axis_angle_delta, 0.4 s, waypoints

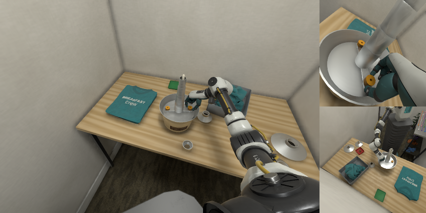R 530 -431 147, 6 15 -99, 81 57 14, 15, tips 15 26 124, 16 67 125, 6 44 74, -10 40 66, -21 39 60. Base. Head -23 46. Camera 68 -37 751, 64 -27 -72, -39 -92 0

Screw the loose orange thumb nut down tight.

position: -0.2 -0.1 0.0; rotation: 0.11 0.04 -0.99 36.0; gripper: 0.0; thumb: 0.2 1.7 -0.5; index: 0.2 -1.5 -0.4; middle: 0.0 0.0 -0.5; ring: 0.0 0.0 -0.5; little: 0.1 0.1 -0.5
base: 0.0 0.0 0.0
head: 0.1 0.0
